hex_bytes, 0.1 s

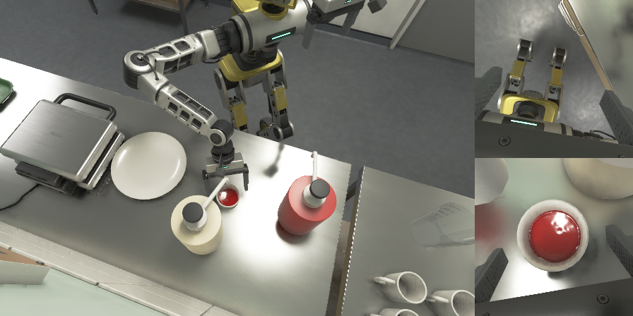R -15 835 295, 9 87 -49, -98 0 -17, 110. L 235 481 583, 0 100 0, -90 0 -44, 110. Camera 1758, 2 90 44, 100 -2 0

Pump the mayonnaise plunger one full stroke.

8047FF6DC800800800000800800800800800800000
